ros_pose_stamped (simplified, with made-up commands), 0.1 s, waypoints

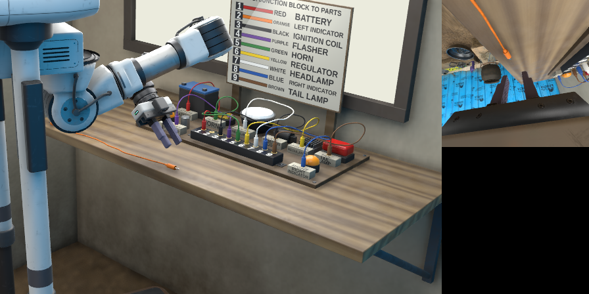R 575 167 74, 23 -70 -68, 95 31 0, 28. Base. Camera -218 -1372 727, 49 80 -36, 86 -51 5
pose: {position: {x: 0.5753, y: 0.1669, z: 0.0736}, orientation: {x: 0.538, y: 0.742, z: -0.235, w: 0.324}}
gripper: {position: 0.0285}
base: {forward: 0.0000, left: 0.0000, turn_left: 0.000}

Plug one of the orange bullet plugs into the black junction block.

pose: {position: {x: 0.5680, y: 0.1617, z: 0.0499}, orientation: {x: 0.509, y: 0.749, z: -0.238, w: 0.351}}
base: {forward: -0.0003, left: 0.0001, turn_left: 0.000}
